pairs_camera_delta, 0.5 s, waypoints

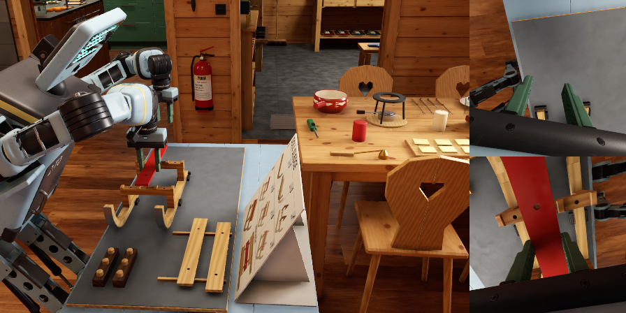R -260 32 1428, 1 91 41, -100 -2 7, 39. L -268 -143 1762, 1 91 42, 92 16 -36, 44. Base. Camera 777, -1 -91 -42

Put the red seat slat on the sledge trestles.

R: position x=-4 y=+17 z=+27 rotation rx=+0.3 ry=+0.0 rz=+0.0 grip=-10 | L: position x=+0 y=+0 z=-1 | base forward=+0 left=+0 turn_left=+0.0
